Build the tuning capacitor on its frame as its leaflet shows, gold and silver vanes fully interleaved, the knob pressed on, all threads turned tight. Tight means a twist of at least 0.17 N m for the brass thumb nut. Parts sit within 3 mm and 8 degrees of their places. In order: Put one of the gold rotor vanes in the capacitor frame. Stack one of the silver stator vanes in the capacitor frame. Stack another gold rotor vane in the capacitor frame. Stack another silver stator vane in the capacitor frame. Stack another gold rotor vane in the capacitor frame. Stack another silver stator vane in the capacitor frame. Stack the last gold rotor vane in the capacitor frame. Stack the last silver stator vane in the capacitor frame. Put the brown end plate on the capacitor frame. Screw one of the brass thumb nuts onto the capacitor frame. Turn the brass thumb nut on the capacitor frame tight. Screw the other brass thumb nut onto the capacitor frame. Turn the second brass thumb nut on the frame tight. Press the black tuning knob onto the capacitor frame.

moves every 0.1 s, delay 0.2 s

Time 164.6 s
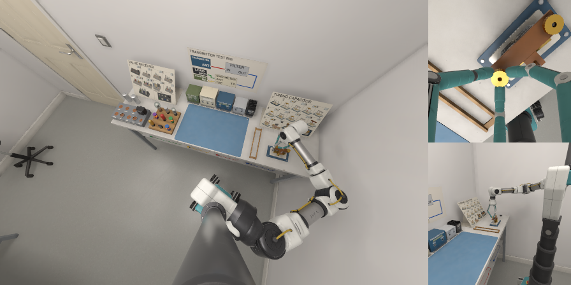C568 R613750343499600500498500400019t500485699i514508699m486508699e630674252

R499504499
R499504500
R499503500500501500500
R498502500500507500500
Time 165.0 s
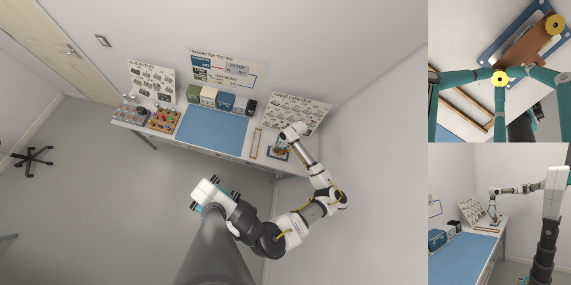C568 R614752342499600500498500400019t500485699i514508699m486508699e630674252

R499500500500517500500
R499499499500535499500
R499499499500551499500
R499499499500560500500i480490492m520486490
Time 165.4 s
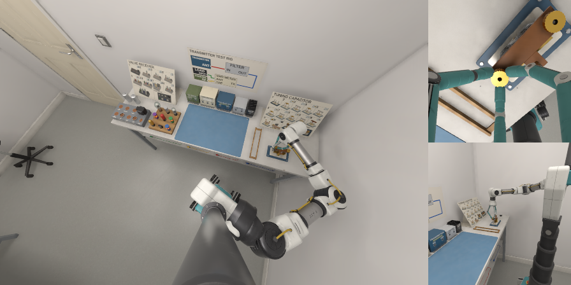C568 R614753343499600500485500401019t500485699i514507699m487509699e630676252

R500499499500564500500e499507497
R499499499500565500500
R499498499500565500500
R499499498500565500500
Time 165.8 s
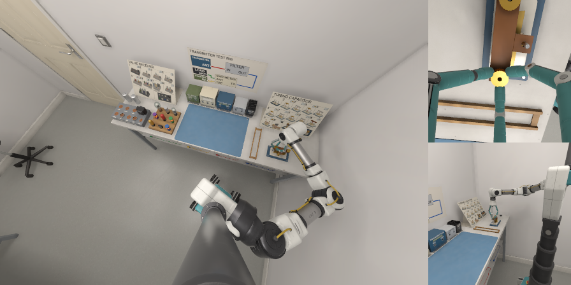C568 R614753342499600500423500437019t500485699i513508699m486508699e629679251

R499499498500565500500
R498499499500565500500
R498498499499565500500
R498498499499565500500
